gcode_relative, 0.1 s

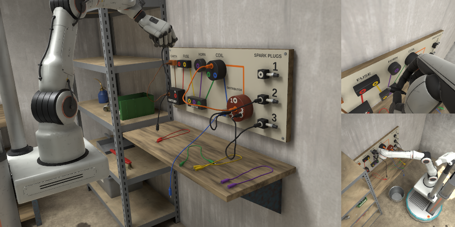R 693 317 1231, 38 31 -87, 54 -84 -6, 0, tips 25 50 154, 26 80 156, 9 64 89, -15 62 79, -32 60 72. Base. Camera -118 -1049 1315, 49 83 -26, 85 -52 -7

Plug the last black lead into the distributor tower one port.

G91 G1 X2.9 Y-11.0 Z-1.4 A-0.1 B-1.8 C-2.9 S0.0
